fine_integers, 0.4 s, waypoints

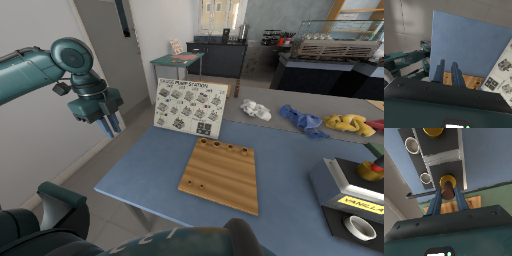R 492 -582 247, 0 0 -100, 100 -5 0, 31. L 327 352 260, 0 0 -100, 100 -4 0, 17. Base. Camera 111 26 519, 74 24 -63, 30 -95 0
49198,-58205,24694,-22702,-21681,-5,3104,32696,35212,26047,22628,21772,-30,1745,0,0,0

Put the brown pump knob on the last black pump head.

49198,-58194,24700,-22700,-21684,-2,4204,32693,35216,26047,22628,21773,-30,1745,13,7,0
